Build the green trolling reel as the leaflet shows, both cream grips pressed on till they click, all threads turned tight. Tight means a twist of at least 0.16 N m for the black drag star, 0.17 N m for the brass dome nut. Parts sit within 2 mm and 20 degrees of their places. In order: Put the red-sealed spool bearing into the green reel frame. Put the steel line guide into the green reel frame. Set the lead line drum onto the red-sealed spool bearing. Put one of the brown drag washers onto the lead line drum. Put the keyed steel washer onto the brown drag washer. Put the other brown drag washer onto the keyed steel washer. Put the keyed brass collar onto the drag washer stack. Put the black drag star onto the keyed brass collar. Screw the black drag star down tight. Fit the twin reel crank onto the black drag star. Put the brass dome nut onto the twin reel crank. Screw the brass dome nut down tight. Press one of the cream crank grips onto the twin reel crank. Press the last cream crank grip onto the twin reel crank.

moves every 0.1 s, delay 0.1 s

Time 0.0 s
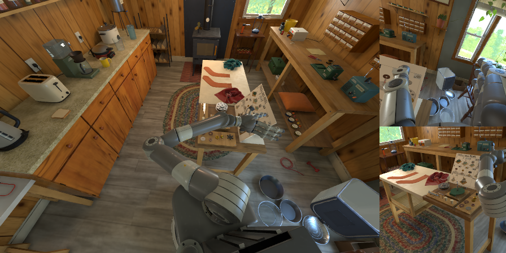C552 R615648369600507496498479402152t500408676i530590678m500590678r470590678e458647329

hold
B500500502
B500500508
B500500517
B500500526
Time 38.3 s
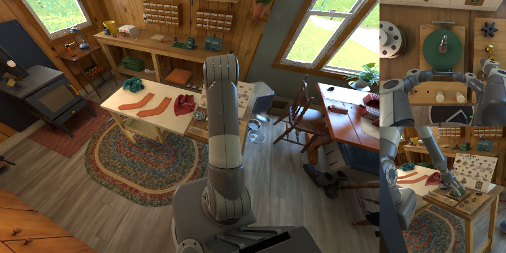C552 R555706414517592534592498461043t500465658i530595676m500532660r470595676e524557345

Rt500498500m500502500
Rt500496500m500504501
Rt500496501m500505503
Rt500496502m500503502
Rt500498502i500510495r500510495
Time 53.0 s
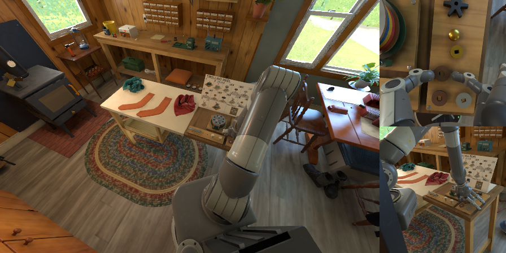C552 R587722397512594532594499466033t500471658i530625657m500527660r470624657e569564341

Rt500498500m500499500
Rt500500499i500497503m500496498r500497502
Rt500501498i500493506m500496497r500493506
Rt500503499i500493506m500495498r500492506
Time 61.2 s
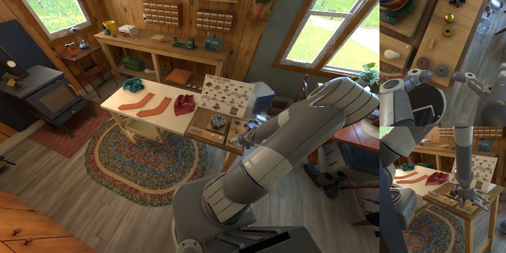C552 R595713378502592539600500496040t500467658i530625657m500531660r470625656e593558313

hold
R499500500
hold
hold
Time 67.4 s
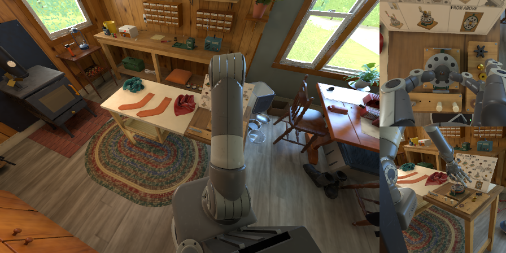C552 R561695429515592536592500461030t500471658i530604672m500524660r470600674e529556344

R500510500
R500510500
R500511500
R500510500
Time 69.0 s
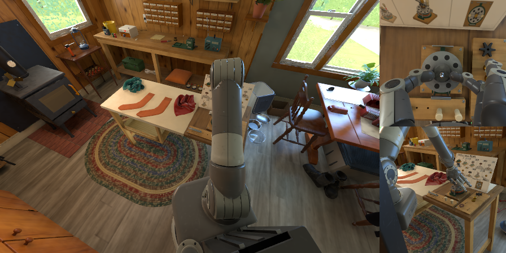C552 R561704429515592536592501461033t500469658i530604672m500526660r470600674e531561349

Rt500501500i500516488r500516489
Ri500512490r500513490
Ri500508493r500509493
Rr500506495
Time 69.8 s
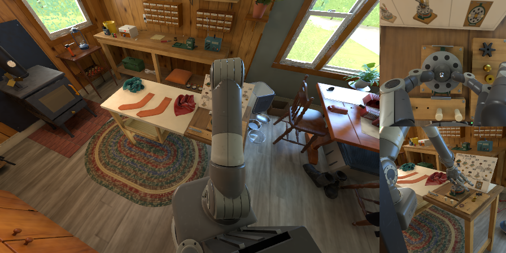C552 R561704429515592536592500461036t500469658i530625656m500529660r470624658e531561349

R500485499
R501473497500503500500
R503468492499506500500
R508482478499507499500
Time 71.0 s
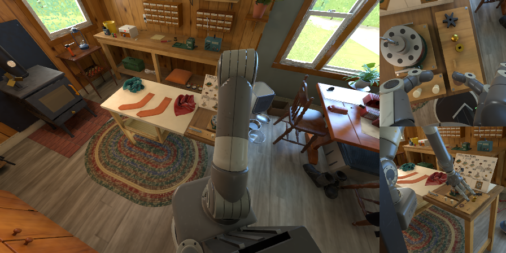C552 R575703397524592531579500439040t500468658i530625657m500531660r470624657e535551340

R513519468500507500500
R508516480
R504512490499502500500e504508507
R501507497
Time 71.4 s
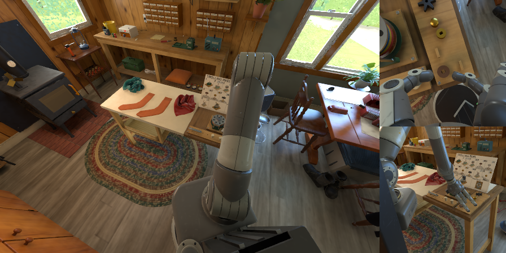C552 R580711384527592529573500432040t500468658i530625657m500531660r470624657e546553340

hold
hold
hold
hold
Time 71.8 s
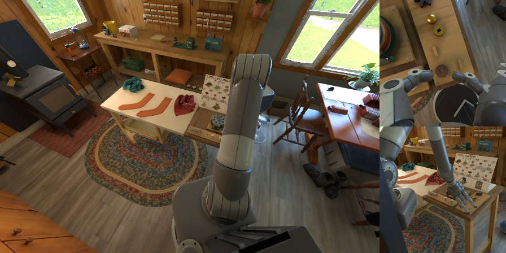C552 R581713383527592528573500431040t500468658i530625657m500531660r470624657e545555342

hold
R501500500
hold
hold
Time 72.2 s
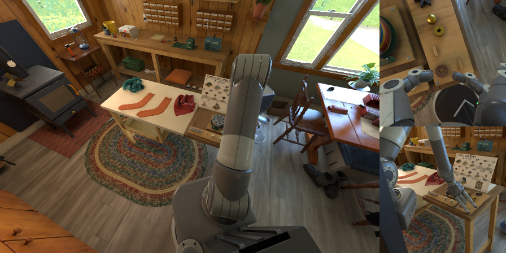C552 R581713383527592528573500431040t500468658i530625657m500531660r470624657e545555342

hold
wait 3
R499506500
R499512501501501500500
R500516501
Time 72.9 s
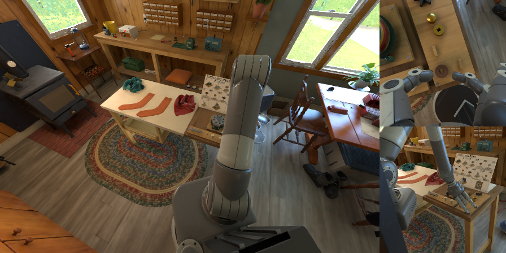C552 R581715383527592528573500431040t500468658i530625657m500531660r470624657e546555343

R500516500
R500513499
R500508500
R500503500
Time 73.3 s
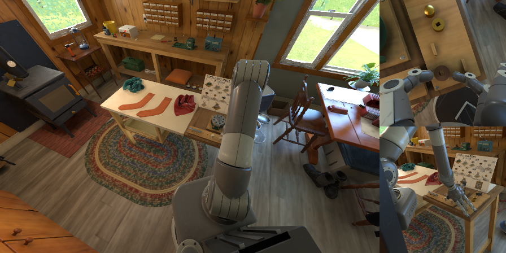C552 R581721383527592528572500431040t500468658i530625657m500531660r470624657e548561347

hold
hold
R500500500
Rt500505500m500495499
Rt500506500
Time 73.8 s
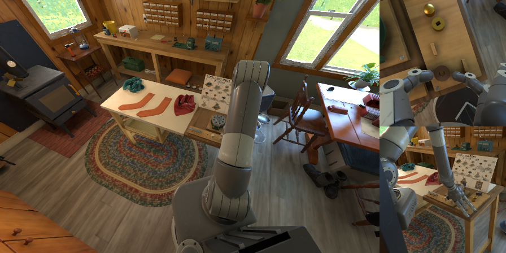C552 R581722383527592529572500431039t500468658i530625657m500530660r470624657e549562347

Rm500495500
Rm500495500
Rt500502500m500495500
Rt500502500m500495500
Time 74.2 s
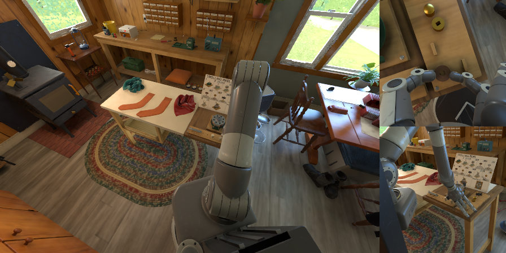C552 R581722383527592529572500431028t500473658i530625657m500524660r470624657e549562347

Rt500499499m500498499r500499501
Rt500501499i500496504m500496498r500494505
Ri500492507r500493506
Rt500504499i500491507m500495499r500492506
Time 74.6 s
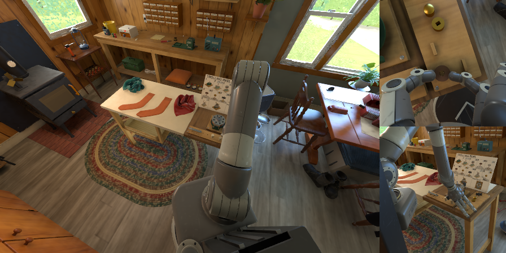C552 R581722383527592529572500431027t500472658i530621660m500523660r470620661e549562347

Ri500492506r500492506
Ri500494505r500492506
Ri500492505m500495498r500492505
R500500500r500492505
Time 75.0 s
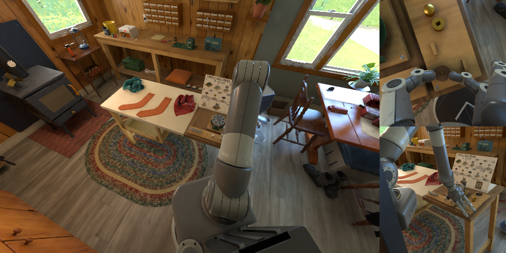C552 R581722383527592529572500431027t500473658i530613666m500523660r470612667e549562347

R500497500r500492505
R500492501i500494503r500493504
R499483503500498500500t500503498i500494503
R496476508500495500500t500502499i500498501m500497499r500501500
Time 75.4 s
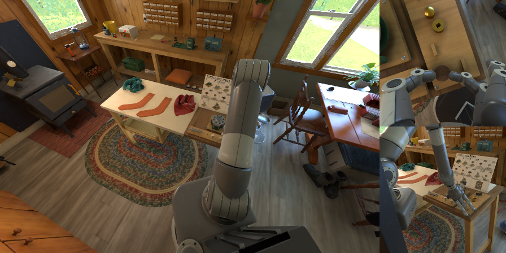C552 R581719384527592529572500431027t500473658i530604671m500523660r470602673e548560346

R492471519500491500500i500503498r500505497
R488468530500488500500i500506497r500506497
R485468537500487500500r500505497
R484471539500487500500i500504498
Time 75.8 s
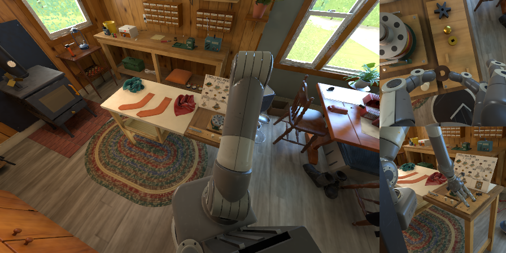C552 R576706394523592533582500442027t500473658i530607670m500523660r470607670e544552340

R484473541500487500500
R483473542500487500500
R483475542500487500500i500501499r500501499
R483478541500487500500
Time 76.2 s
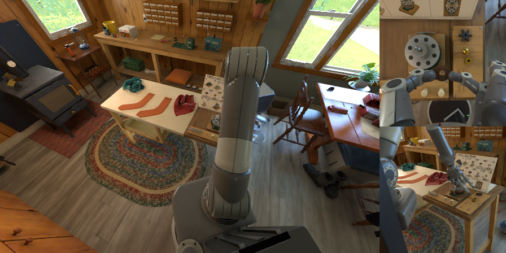C552 R569694412516592536592500460027t500473658i530610669m500523660r470609669e538548336

R484485540500487500500
R485493536500487500500
R491503524501490500500
R496509510501495501500
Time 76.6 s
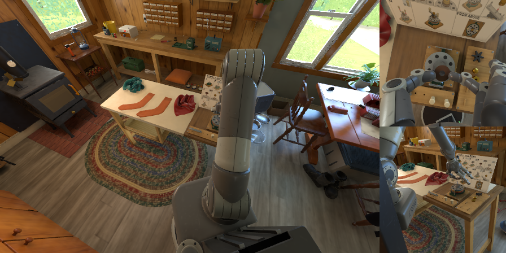C552 R562689428509592538598499478027t500473658i530610668m500523660r470610668e537550339

R499508502t500503498i500499501m500495498r500499501
Rt500503499i500498501m500496499
Ri500499501
hold
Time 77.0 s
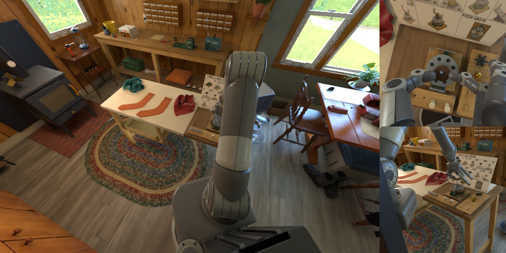C552 R561691430507592539598500481027t500473658i530609669m500523661r470609669e540552341

Ri500501499m500496498r500501499
hold
hold
hold
hold
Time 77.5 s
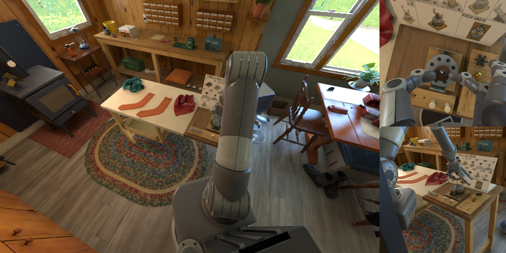C552 R561691430507592539598500481027t500473658i530610668m500523661r470610668e540552341

hold
R500504499499499500500
R500508499
R500512500
R500515500
R500518499
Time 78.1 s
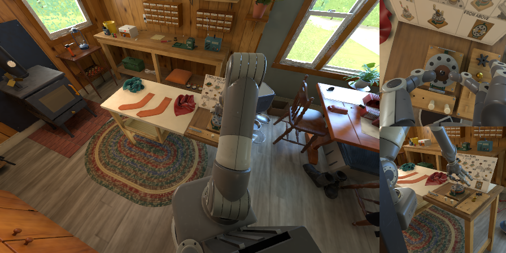C552 R561694430507592538598500482027t500473658i530610668m500523661r470610668e541554342

R500518499
R500513500
R500509500
hold
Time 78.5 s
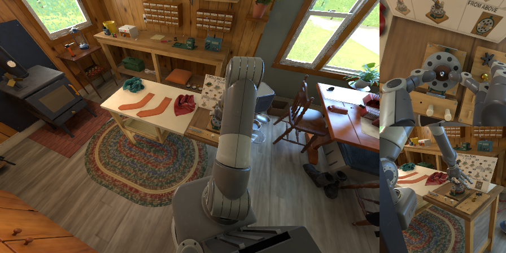C552 R561702429507592538598500482027t500473658i530610668m500523661r470610668e542558346

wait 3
Rt500501499m500498499
Rt500501500m500499500
Rt500499500m500501500
Rt500497500m500503500
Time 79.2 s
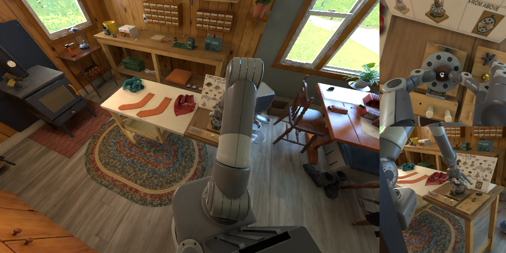C552 R561703429507592538598500482027t500473658i530610668m500523661r470610668e543559346

Rt500495500m500505500
Rt500496500i500501499m500505500r500501499
Rt500498500i500508495r500508495
Ri500510493r500511492
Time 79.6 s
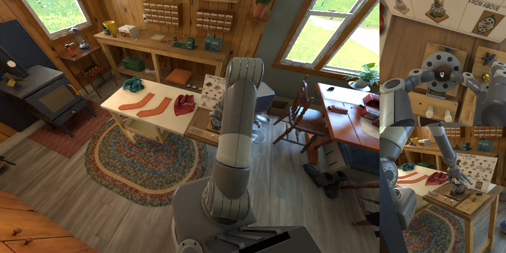C552 R561703429507592538598500482035t500469658i530610668m500527661r470610668e543559346

Ri500510493r500510492
Ri500507494r500505495
Rt500501500i500505496r500506495
hold
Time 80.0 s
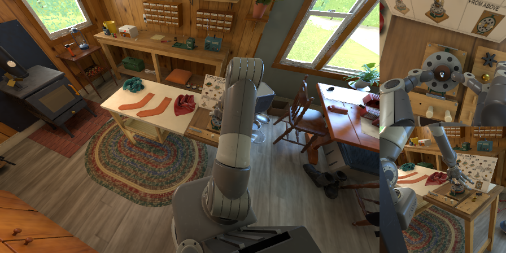C552 R561703429507592538598500482037t500468658i530623659m500529661r470618663e543559346

Ri500504496
Ri500502498r500503497
hold
R500497500i500503497
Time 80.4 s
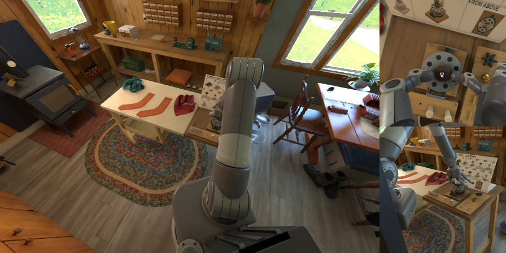C552 R561703429507592538598500482036t500469658i530623659m500529661r470624658e543559346

R500490500r500503497
R503479498r500504496
R509467494
R520471487501499500500
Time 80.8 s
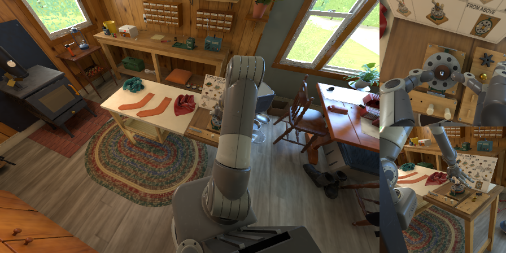C552 R562698429507592539598500482036t500469658i530622659m500529661r470622660e542556344

R533490480r500505496
R540510476
R540522477501500500500r500503498
R538527477
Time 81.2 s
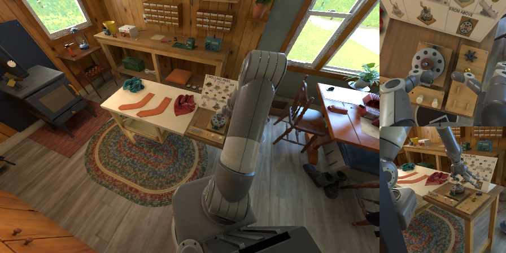C552 R574693422507592539598500482036t500469658i530622659m500529661r470625657e552551337

R537528477501500500500
R535529478
R532529481501500500500
R526525485
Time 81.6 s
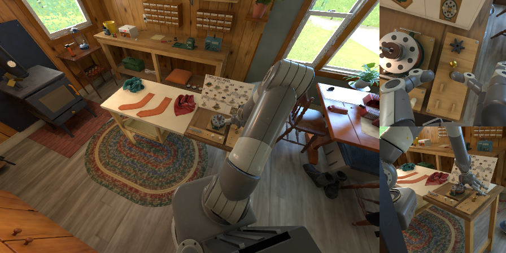C552 R592707411507591541598500483036t500469658i530622659m500529661r470624658e576560333

R516518490501500500500
R507511495
R502505498
hold
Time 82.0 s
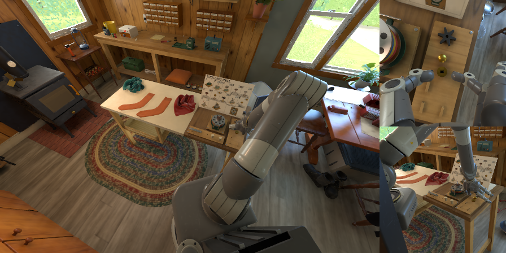C552 R598713407507591542599500483036t500469658i530622659m500529661r470624658e582564332

hold
hold
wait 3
R499506501
R499512501
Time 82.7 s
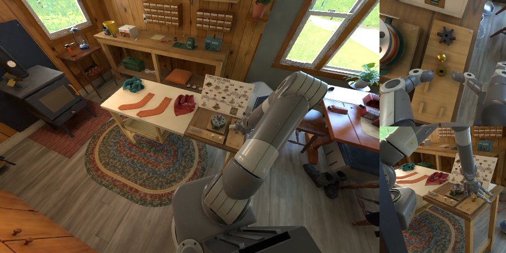C552 R599714407507591542598500483036t500469658i530622659m500529661r470624658e583564332

R499516500
R500516500
R500513500
R500508500
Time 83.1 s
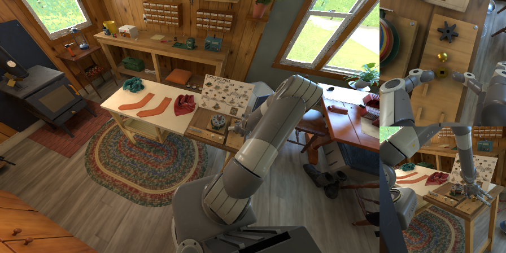C552 R598720407507591541598500483036t500469658i530622659m500529661r470624658e585569334

R500504500
hold
hold
Rt500504500i500502498m500495500
Rt500505500
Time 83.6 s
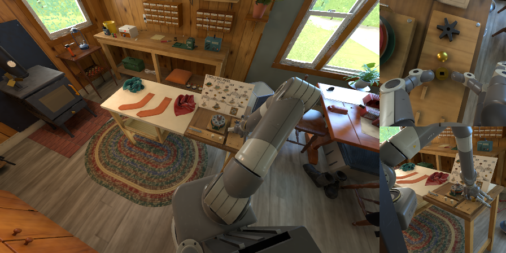C552 R598723407507591542598500483036t500469658i530622659m500529661r470624658e586571335

Rm500494500
Rt500503500m500494500
Rt500503500m500494500
Rt500503500m500494500
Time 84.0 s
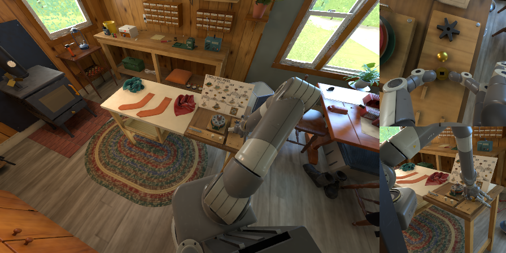C552 R598723407507591542598500483025t500474658i530621660m500522661r470624658e586571335

Rt500499499m500498498
R500500500t500501498i500500499m500495497r500498502
Ri500496503r500494505
Rt500503498i500494505m500495498r500491507
Rt500504499i500496503r500492507
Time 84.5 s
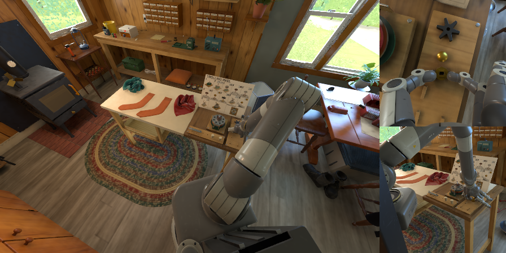C552 R598722407507591542598500483022t500474658i530617663m500519660r470622660e586571335

Ri500498501r500492506
Ri500498501r500492505
R500500500i500496503
R500496500i500494504r500495503
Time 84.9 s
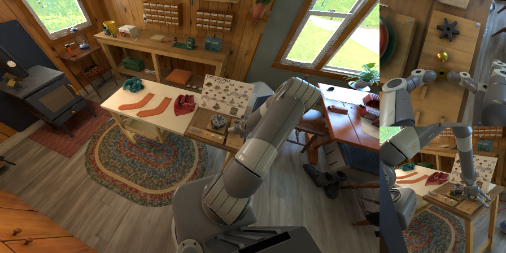C552 R598722407507591542598500483022t500474658i530612667m500520660r470611668e586571335

R500492500i500496503r500494503
R498485501500501500500i500499500r500494503
R495479503500502500500
R486472509500503499500r500497502
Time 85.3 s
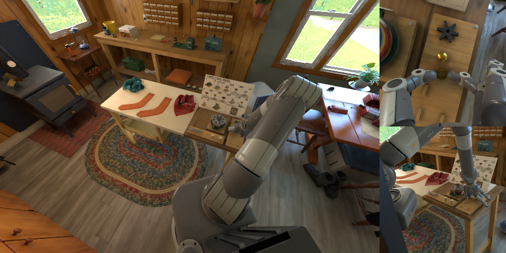C552 R598719407508591542598500482022t500474658i530608670m500520660r470603672e584568334

R476467514500505500500i500496502
R470465518500505500500
R468467520499505500500i500494503
R466470521499505500500
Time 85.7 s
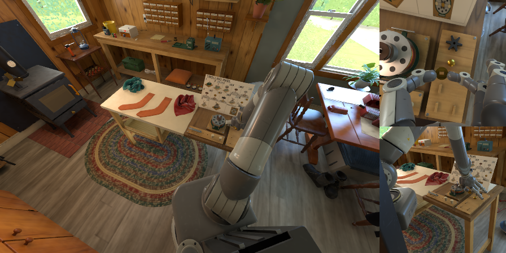C552 R589705412510590541597500476022t500474658i530605671m500520660r470600674e569557336

R464471522500505499500i500496502
R464472522500505499500e446489503
R464474522500506500500
R467483520499506500500
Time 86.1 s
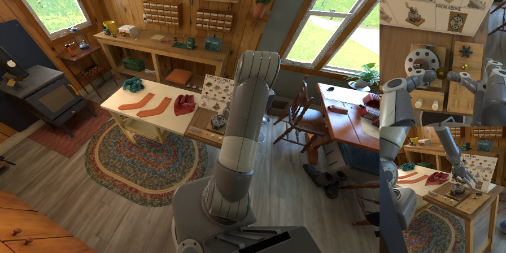C552 R574692422513591540595500469022t500474658i530600674m500520660r470600674e545550338

R469492519499505499500
R480502513500504499500
R492508505
R500507500
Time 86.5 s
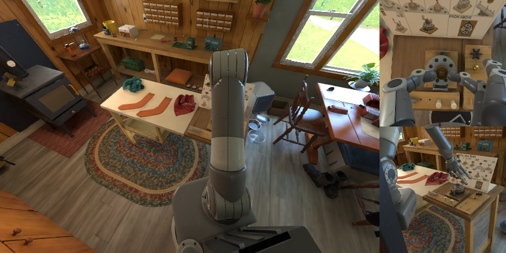C552 R562688429517591538592500461022t500474658i530600674m500520660r470600674e527552341

R500503500t500502498i500502499m500497499r500502499
Rt500502499i500505497r500505497
Ri500507496r500507496
Ri500507496r500507496
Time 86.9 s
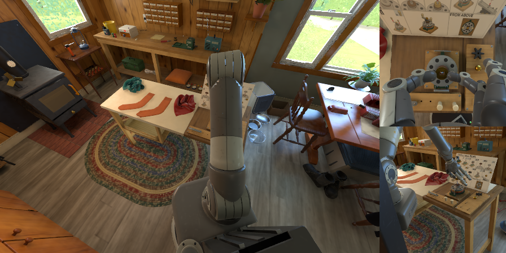C552 R561690430517591539592500461022t500474658i530602673m500520660r470602673e527553342

Ri500505497r500505497
hold
hold
Ri500502499r500501499
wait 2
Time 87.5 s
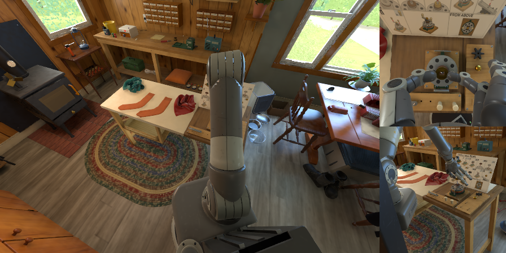C552 R561690430517591539592500461022t500474658i530610668m500520660r470609669e527553342

R500502499499501500500
R501505499
R501508500499500500500
R501509500
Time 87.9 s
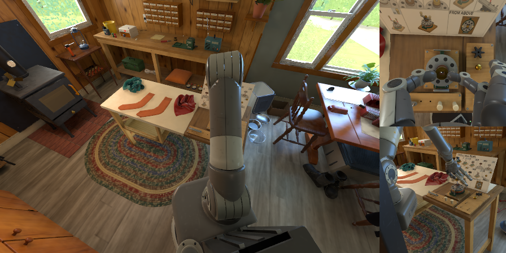C552 R561691429517591538592499460022t500474658i530610668m500520660r470610668e526554342

R500509500
R499509500
R500509500
R501509500
